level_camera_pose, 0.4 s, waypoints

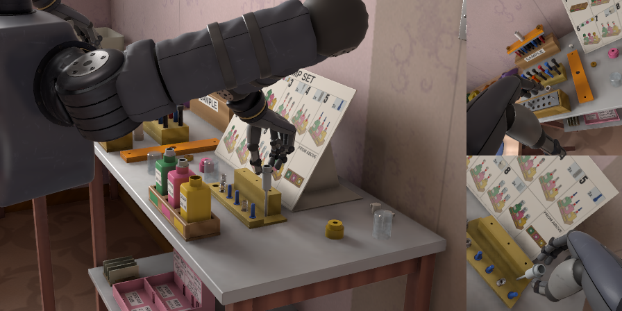R 73 473 1267, 2 100 2, 71 -3 70, 30, tips 15 24 124, 23 69 125, 6 70 126, -10 40 66, -22 39 59. L -361 333 1592, 0 100 0, -73 0 -68, 96, tips 15 12 123, 21 -106 124, 4 -106 125, -13 -107 122, -28 -104 102. Base. Camera 1413, 0 34 94, 100 -1 0
R518618567502600502571497570030t500500500i500500500m500500500r500500500l500500500 L410583648500600500427500432096t500500500i500500500m500500500r500500500l500500500 B500500500

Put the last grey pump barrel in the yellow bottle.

R518619567502600502572497570021t500505500i501496500m500494500r500500499l500500499
